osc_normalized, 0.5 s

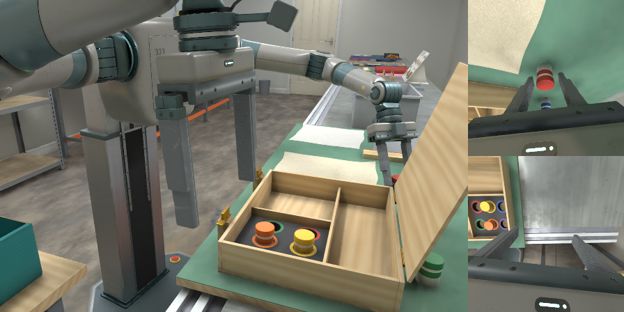R 601 -497 257, 9 0 -100, 0 -100 0, 128. L 766 185 43, 32 -38 -87, 76 64 0, 59. Base. Camera 809 -828 447, -46 82 -35, 87 50 1

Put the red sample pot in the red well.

[0.000, 0.000, 0.000, 0.000, 0.000, 0.000, -1.00, 0.000, -0.001, 0.000, 0.002, 0.004, 0.000, 0.27, 0.000, 0.000, 0.000]
